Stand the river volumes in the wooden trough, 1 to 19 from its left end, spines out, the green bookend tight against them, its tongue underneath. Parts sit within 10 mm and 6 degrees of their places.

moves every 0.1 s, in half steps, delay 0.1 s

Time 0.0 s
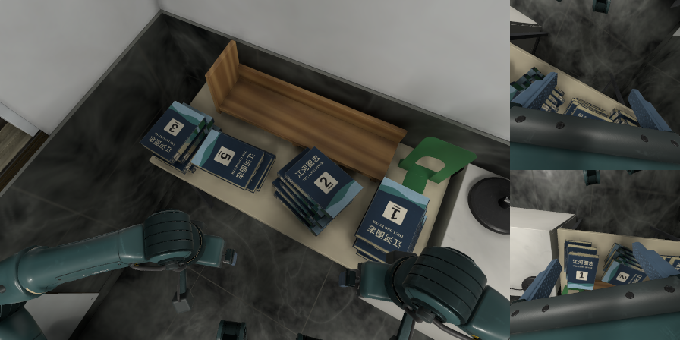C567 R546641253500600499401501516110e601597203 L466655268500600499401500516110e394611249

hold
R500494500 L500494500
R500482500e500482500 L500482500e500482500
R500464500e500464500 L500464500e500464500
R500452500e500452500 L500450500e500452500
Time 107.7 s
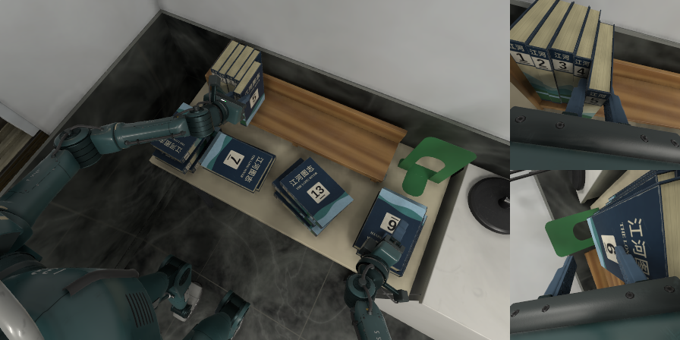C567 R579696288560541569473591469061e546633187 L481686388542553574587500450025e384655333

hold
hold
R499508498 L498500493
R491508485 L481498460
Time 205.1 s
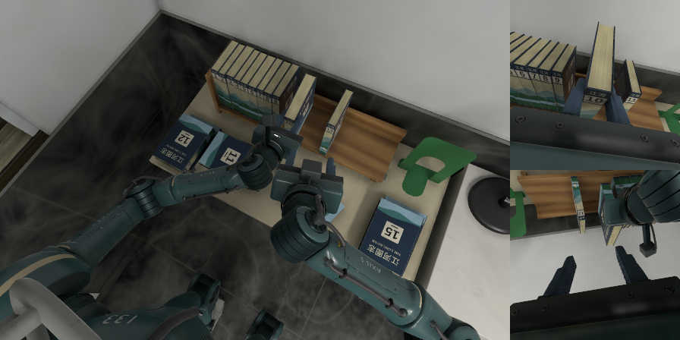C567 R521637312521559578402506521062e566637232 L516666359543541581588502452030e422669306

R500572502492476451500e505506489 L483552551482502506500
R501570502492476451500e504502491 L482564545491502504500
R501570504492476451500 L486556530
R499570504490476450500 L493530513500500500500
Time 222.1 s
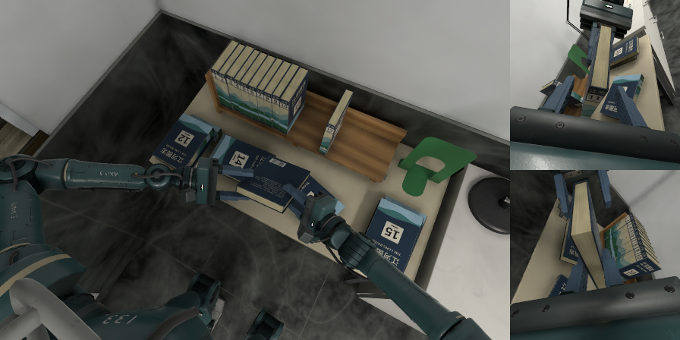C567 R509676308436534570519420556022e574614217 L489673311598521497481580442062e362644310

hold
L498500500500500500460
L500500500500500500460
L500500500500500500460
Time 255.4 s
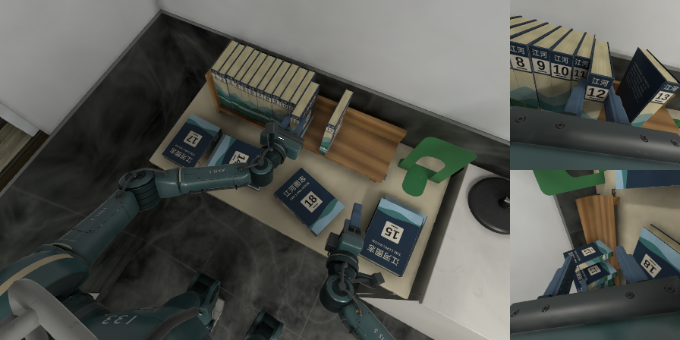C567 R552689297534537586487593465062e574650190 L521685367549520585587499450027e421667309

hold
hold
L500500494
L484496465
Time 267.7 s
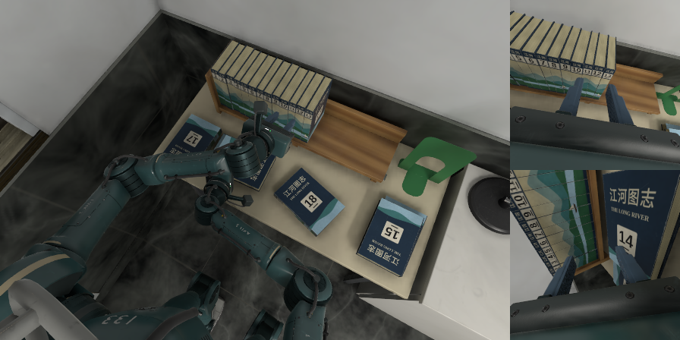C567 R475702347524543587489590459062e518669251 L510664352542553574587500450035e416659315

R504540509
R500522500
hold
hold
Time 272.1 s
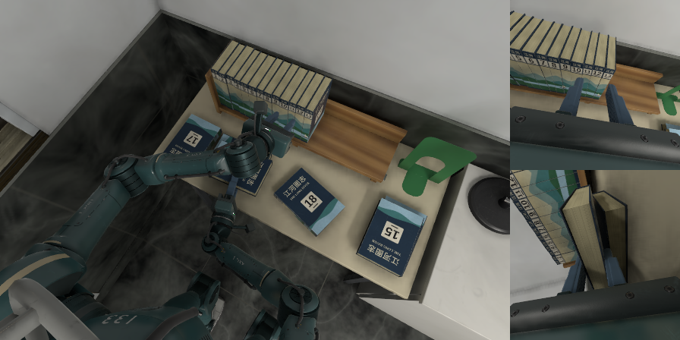C567 R472718335524511597497599489027e514680242 L510664352542553574587500450035e416659315

R542450562521500489500
R548454545521498474500
R551452511517494459500e543474511
R552454482513494450500e566472500
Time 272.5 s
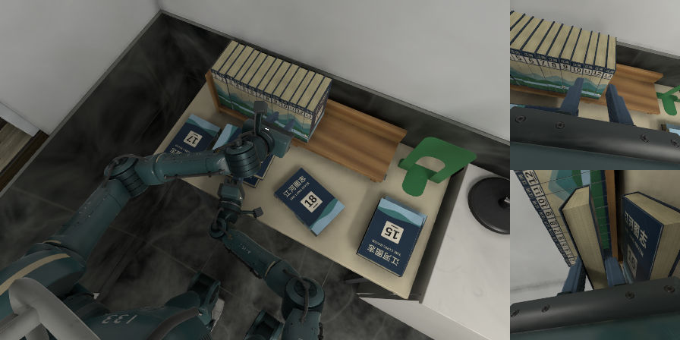C567 R480708345523500597506600499027e517675246 L510664353542553574587500450035e416659315

R554450472514494446500e575468496 L501494496502502500526
R550452467512494445500 L499462487514516501500
R550452467512494443500 L498426475528532503500
R550452467512494443500 L496410466536540503500
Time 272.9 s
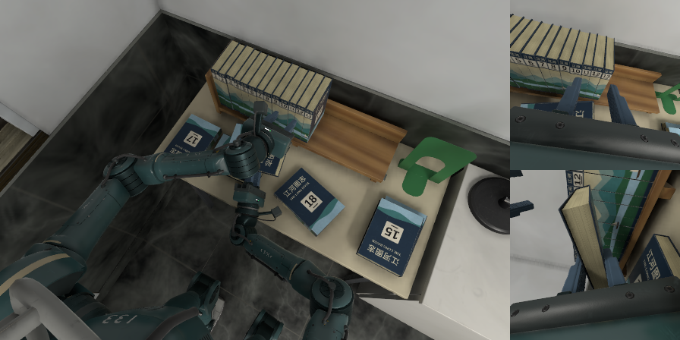C567 R491698339514484598546588508027e536667244 L510659351547548574583504444050e412656316

R552454468512494443500 L497412464538542503500
R552460468510494443500 L499428465538542503500
R550464467510494443500e560446482 L499444465538542503500
R548468467512494443500e554446483 L497466462538542503500
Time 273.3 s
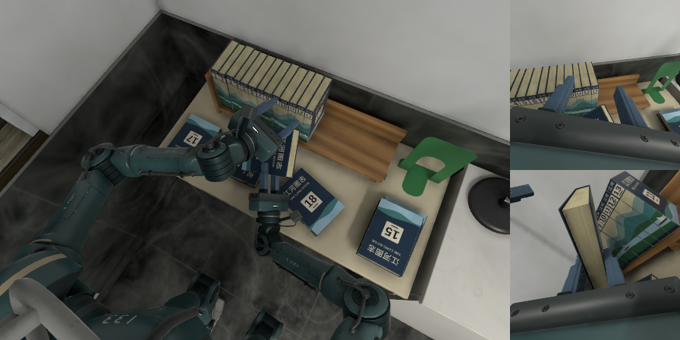C567 R500690333502475597574566516027e547660241 L510645345565533568565522427061e404651319

R548470467512494445500e553456470 L497486462538542503500
R550476467512494445500e553472456 L497512462538542505500
R550480467512494445500e551480445 L496528460536540505500
R550484465512494443500e547478446 L496538460536540503500
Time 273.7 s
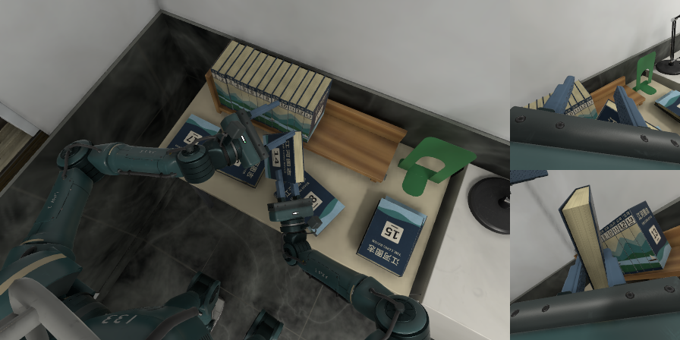C567 R512684325483471594594525525027e561649232 L509642336585517550538547420061e388649319

R550484465512494443500e545472445 L496544458538542503500e449490491
R548486467510494445500e538470448 L494546459538542503500e455476497
R550488467510494445500e535472445 L492548457538542505500e466478497
R550486467511494447500e530472446 L492550457536542505500e474488498
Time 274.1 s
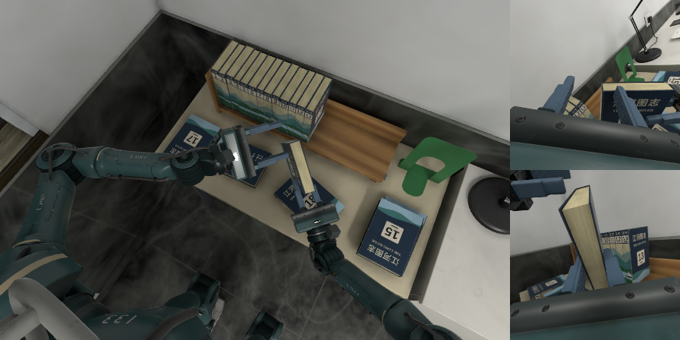C567 R522682318467475591594484530027e570642221 L508651327596509527514568428061e379647317

R550488467511494447500e528472445 L492550459536542505500
R548490465512494445500e524474446 L492550457536544505500
R550488465512494445500e521476443 L490552456536542505500
R552488466512494445500 L492552457536540505500e502528490
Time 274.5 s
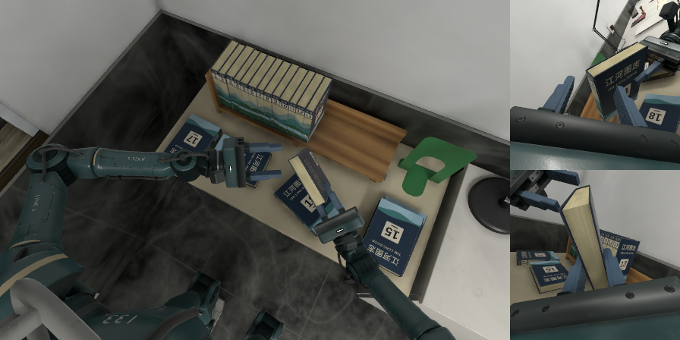C567 R532680311454485587578446532027e575636209 L506661319600508499492585448061e377649316

R552490466512494445500e514470452 L500550459534538504500e515534491
R550490467510494445500e512472453 L526542463526530504500e539530500
R552490468509494447500 L549530469516518502500e556518508
R552490466511494447500 L540514479508508502500e543506509
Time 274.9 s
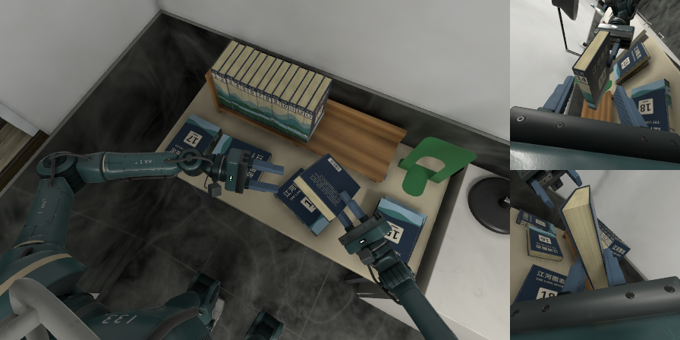C567 R543679304446500584548418531027e578629199 L509670311596513477480594471061e384655315

R552492468511494449500 L517504492502502500500e517500504
R532492481508496467500
L498500500
R498498500
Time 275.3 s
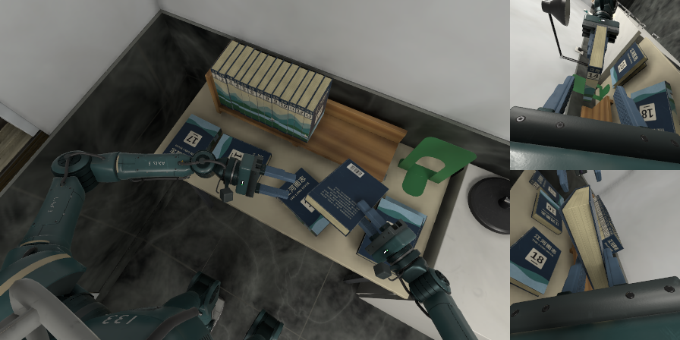C567 R552678298445512583521406528027e579625194 L513672309596514475479594473061e386655316

hold
hold
hold
R500498500 L531504493498502500500
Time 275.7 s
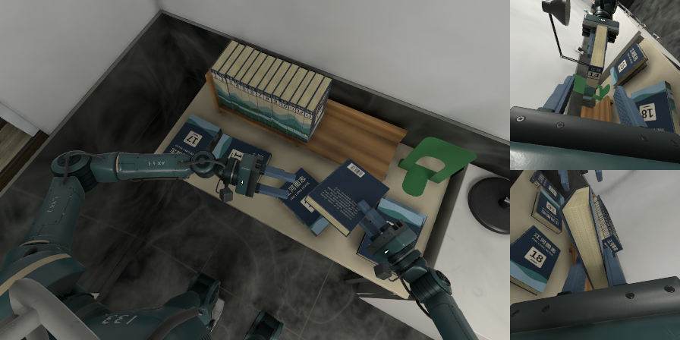C567 R551678298445512583521406528027e579625194 L513672309596514476479594473061e386655316

L559506486
L570508483498502501500
L564508485498502501500
L557508486
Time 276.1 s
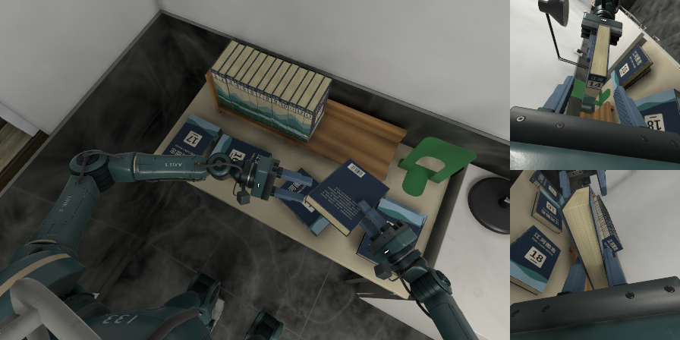C567 R552678298445512583521406528027e579625194 L524673306595514474478593472061e395656317

L551508484
L532504489
hold
hold
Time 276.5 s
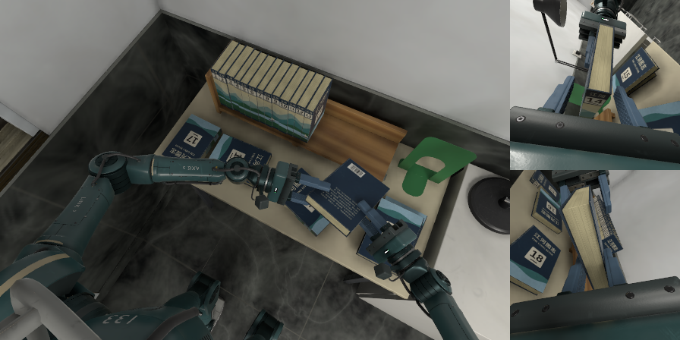C567 R552678298445512583521406528027e579625194 L533674304595514473478593471061e405658316

L498500500500500500460
L500500500500500500460
L500500500500500500460
L500498500500500500460
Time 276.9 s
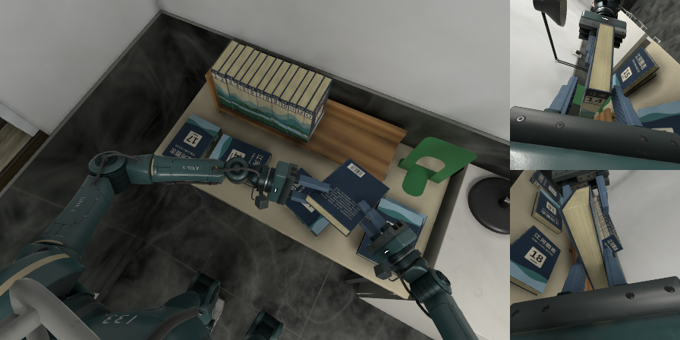C567 R551678298445512583521406528027e579625194 L533674304595514473478593471047e405658316

L500498500500500500460
L500500500500500500466
hold
hold
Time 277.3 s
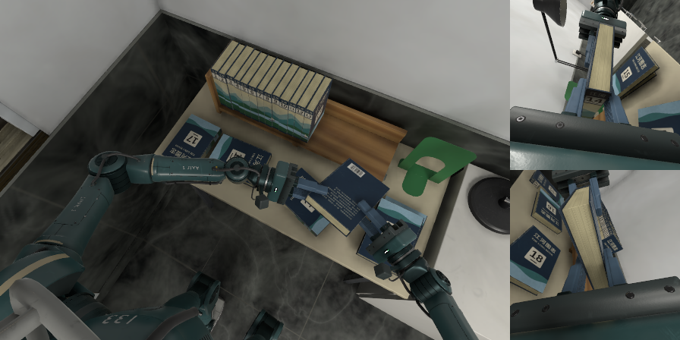C567 R551678299445512583521406528027e579625194 L533674304595514473478593471026e406658316

hold
hold
R500500500502500500512
hold
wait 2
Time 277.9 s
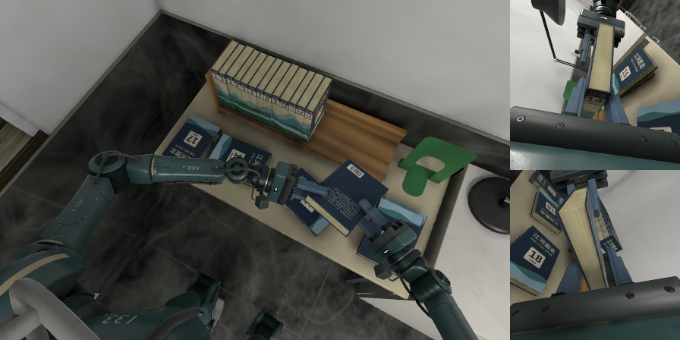C567 R551677299445511583521406527039e579625194 L532675304595515473477593471026e406657317

R508498485500500500523 L500494498501500496500
R521496466
R532494448
R537492445
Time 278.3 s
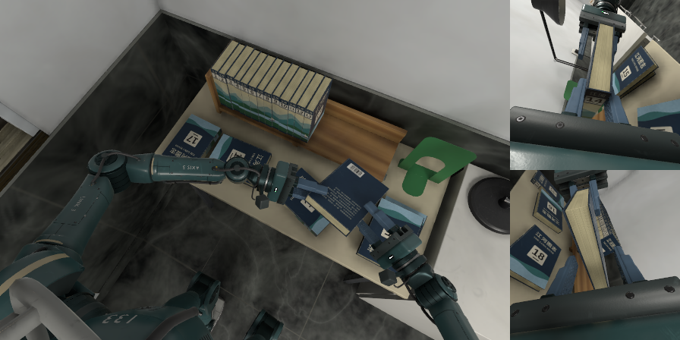C567 R555677293445511583521406527062e579624189 L533675304595515473477593472026e406657317

R532496456499504512500 L502494509491490496500
R520502476496510532500 L505492528477474494500
R513508491494514548500e498528491 L508490543467462494500
R511508497495516554500e499532498 L509490548464458495500
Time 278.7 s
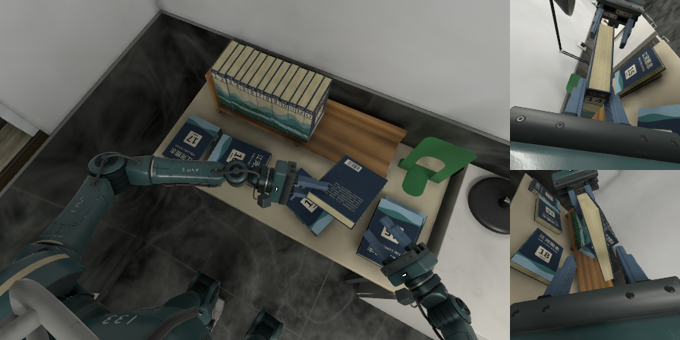C567 R560677287449503586541413527062e578626183 L534674309599511488485588456026e405659316

R511510497495518554500e497534495 L509490548462458495500
R511508497495518554500e496532491 L509488548463458493500
R512510495494518556500 L507492547463458493500
R514510495495518554500 L505492547465458493500e517522488
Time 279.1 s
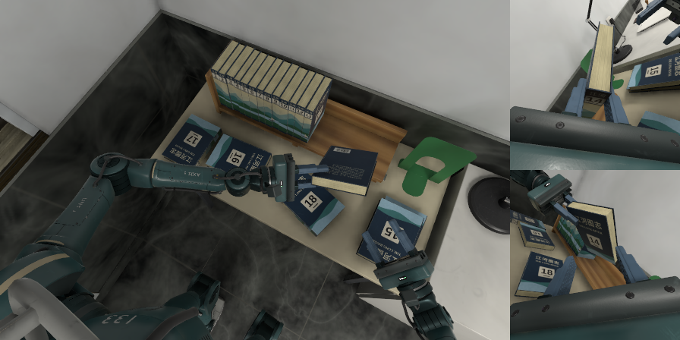C567 R563679286462489592574437523062e578633182 L535673319598509517505573432026e407659316

R514510495495518554500 L505490547465458493500e522524485
R514510495495518554500 L505492547463458493500
R514512495495518554500 L505492547465460493500
R514514495495518554500 L505494547465458493500
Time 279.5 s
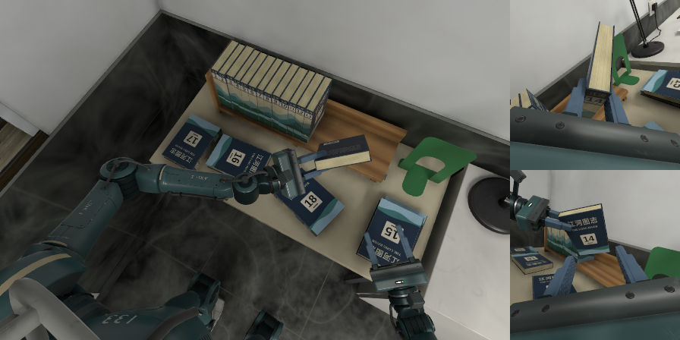C567 R566681285481482596595472514062e577636181 L536672329589515543529552420026e412662313

R514514495495516554500 L503494546465458493500
R514514493493516554500 L501498544465458493500
R514516493493518552500 L501496546465458493500
R514516493495518552500 L501498544465458493500
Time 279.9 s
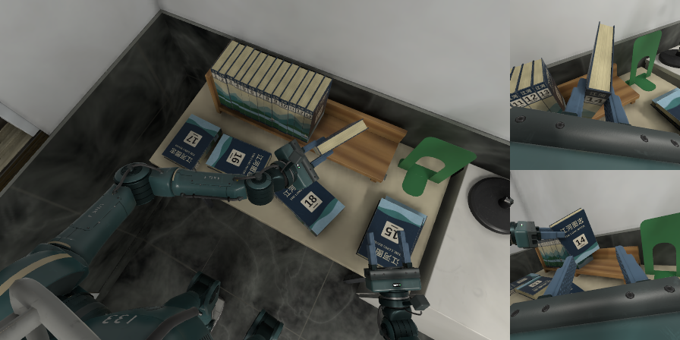C567 R568684284500483598599511502062e577638180 L537673339573528563556529422026e422663310

R514518493495518554500 L499496543465458493500
R514516493495518554500 L500498539467458494500
R512516493495518554500e500496498 L498502539468460494500
R512518493495518554500 L497510538470464497500
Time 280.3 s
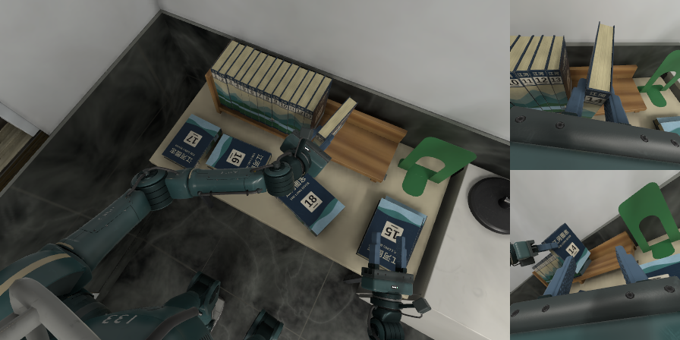C567 R571688283519490598587548488062e576639179 L537673348553544573578509438026e434661306

R512518493493516554500 L491520545476472496500
R512520493493516554500 L488532548486480497500
R512518493495518552500 L486532540494490499500
R510520492495518552500 L491516518
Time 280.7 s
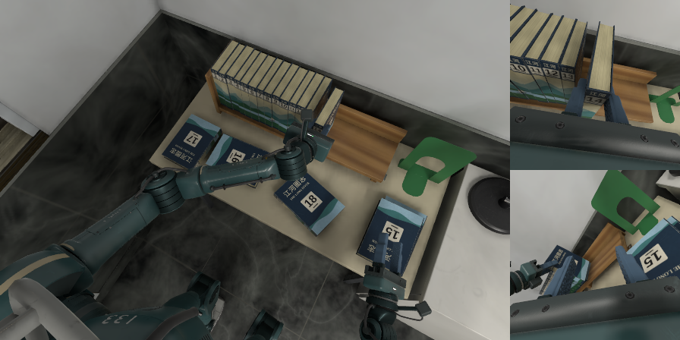C567 R574692281532505595560576476062e576639177 L535679357542554573587500451026e438660305

R509520490495518554500 L497502505500500498500
R509520490495518554500
R508520492493518554500
R508520494493516554500
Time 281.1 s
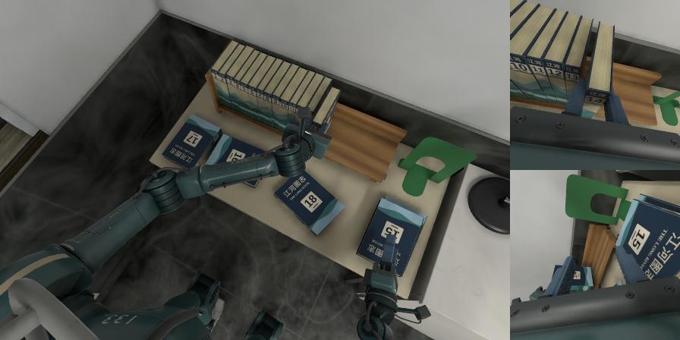C567 R576696279539524589522591466062e576637175 L534680358542554573587499451026e438660305

R506520491495516552500
R507520489495518552500 L500496498504500499500
R504516493496514542500
R503508497497506522500
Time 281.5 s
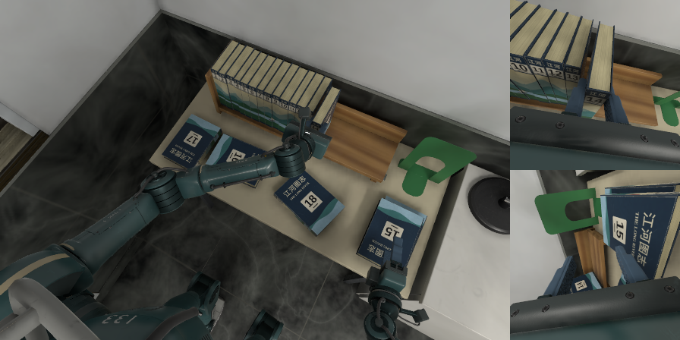C567 R577700278538539584488592463062e576636174 L534680358542553574587500451026e438660305

R500502498499502506500
hold
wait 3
L500496498
hold
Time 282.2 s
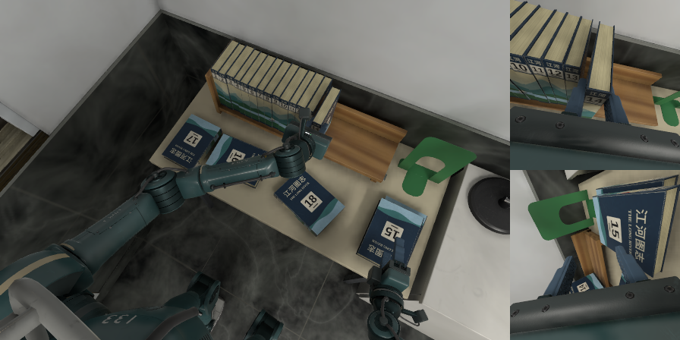C567 R577701278537542583482591462062e576635173 L534680358542553574587500451026e438660305

hold
R500500500 L500496500
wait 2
L495506505
R501504502500498500500e502496507 L487514509502500500500
R513528514500494500500e503508521 L483522512503498503500
R524552527500490498500e504520534 L487518509
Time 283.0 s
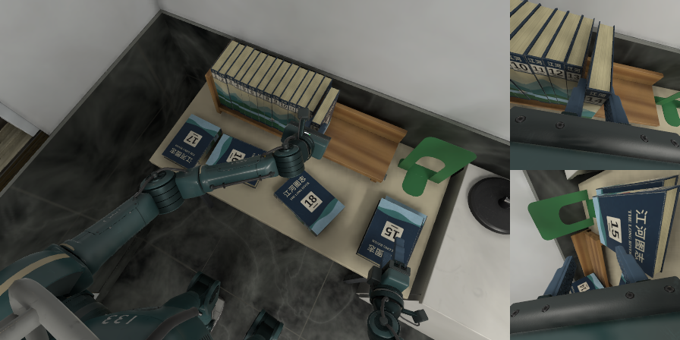C567 R577701278536542583482591462062e576635175 L533682359541553574587501451026e436661305

R519556521498492500500 L494516507502500499500
R506540508498496500500 L495512505500498498500
R498518500 L496506501500498498500
hold
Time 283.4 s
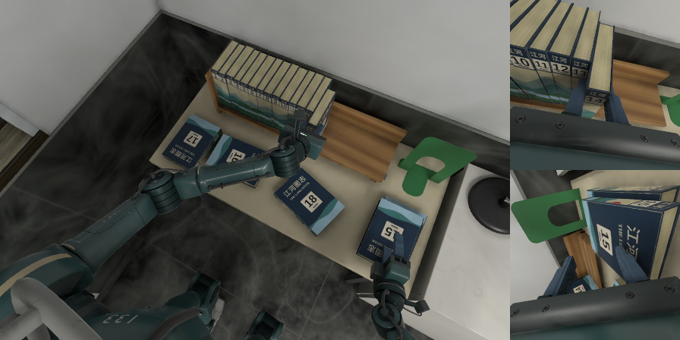C567 R581710282533542585485591461061e577639180 L532685360543553574587500450027e435662305

hold
L500506502498498501512
hold
hold
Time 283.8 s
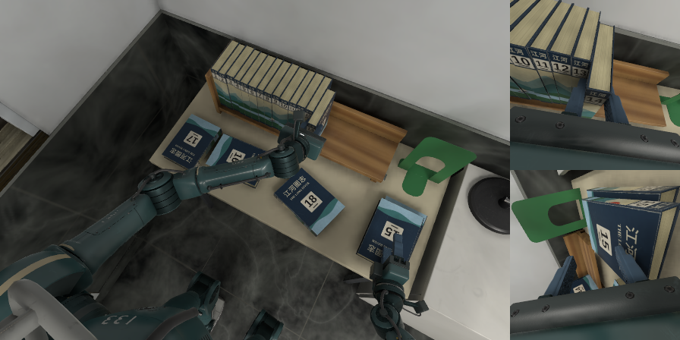C567 R581710282533541585485591461061e576639180 L532685360542553574587500450028e435662305

hold
R497510495 L498500491
R491510485 L481496460
R486506476 L470494431
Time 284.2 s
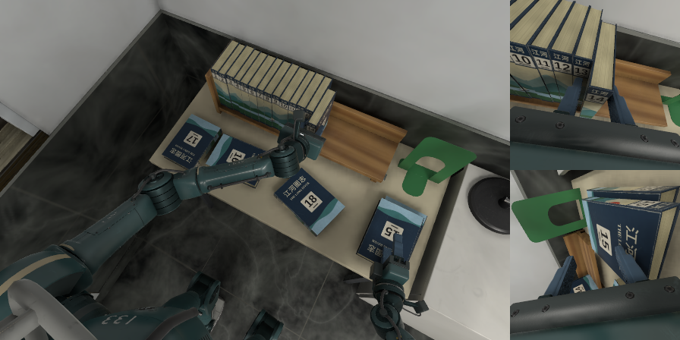C567 R581710282533541585486591461060e576639179 L531685359542553574587499451038e433664305

R487490476 L490502434
R489474485 L523512465
R470472478 L542512515
R441484462 L543506552
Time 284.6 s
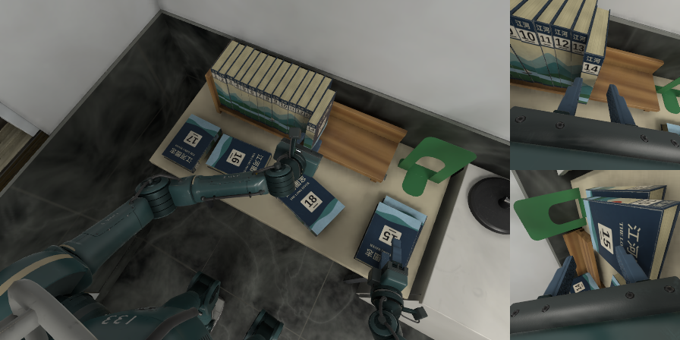C567 R578707278532542585485591461062e576637174 L531686348542553574587500451038e435666303

R423494452 L529500555
R427496455 L519500538
R454498470 L510498519
hold
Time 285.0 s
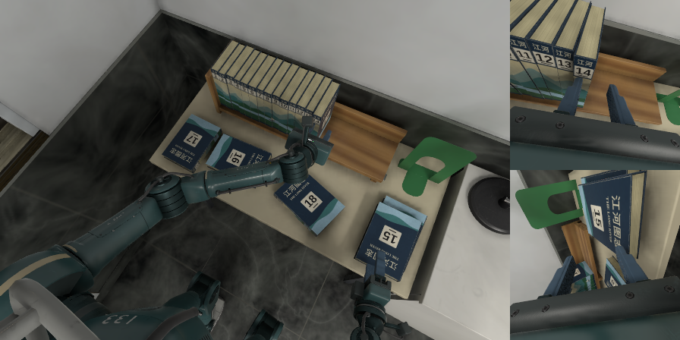C567 R565706269532543584485591460062e575637170 L537687357541553574587500451038e440661302

R498500500
hold
R500504500502500499500 L497498495
R500520498512500495500 L485484469
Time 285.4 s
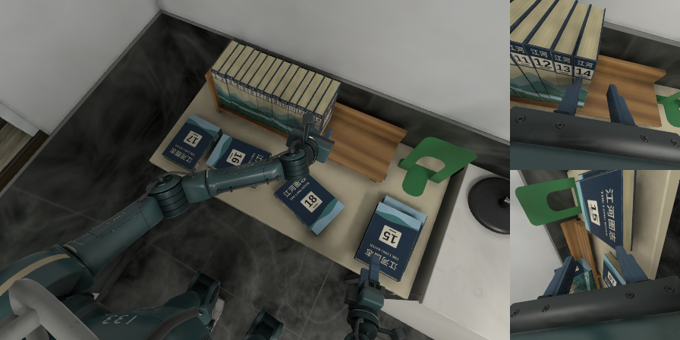C567 R563705268532542585485591460062e575637170 L537686358542553574587500451038e441661303

R499536498523500491500e500534531 L470468439
R495544495527500490500 L462460422
R493544494530500489500 L463462425
R493544494530500489500 L477476453
